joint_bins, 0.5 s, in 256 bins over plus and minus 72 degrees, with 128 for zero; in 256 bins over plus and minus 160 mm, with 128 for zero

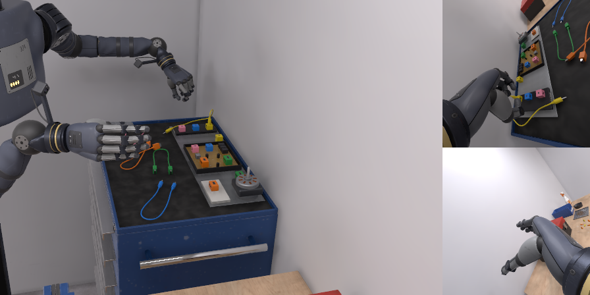R joints 5 12 3 136 10 -43 81, 540 -210 378, 76 65 -4, 63 -72 28, 96, tips 15 -12 123, 21 106 124, 4 106 125, -13 107 122, -28 104 102. L joints -42 55 48 90 107 -60 -76, 362 583 117, 29 3 -96, -78 59 -21, 11, tips 17 -28 106, 18 -65 108, 7 -43 74, -9 -40 66, -21 -39 59. Torso joints 895. Base. Camera 960 -1114 841, -23 86 -45, 96 28 6

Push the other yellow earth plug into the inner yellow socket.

128 128 128 129 128 128 128 255 128 128 128 128 128 128 128 128 128 128 128 128 128 128 128 150 133 102 95 145 108 113 28 128 128 128 128 128 128 128 128 128 128 128 128 128 128 128 128 128 128 128
